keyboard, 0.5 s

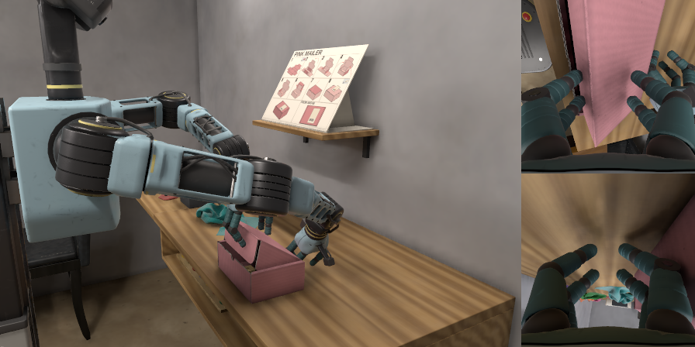R 116 495 1046, -16 82 55, -90 12 -43, 24, tips 18 -20 131, 19 20 131, -19 19 131, -19 -20 131. L -23 390 975, 21 97 12, 86 -25 45, 55, tips 18 34 131, 19 -37 131, -19 -38 131, -19 34 131. Base. Camera 528, 0 24 97, 100 0 0

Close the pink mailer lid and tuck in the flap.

R> middle 0 1 0 L> a9 f26 s4 i7 l13 x4 thumb 0 -1 0 index 0 1 0 ring 0 -2 0
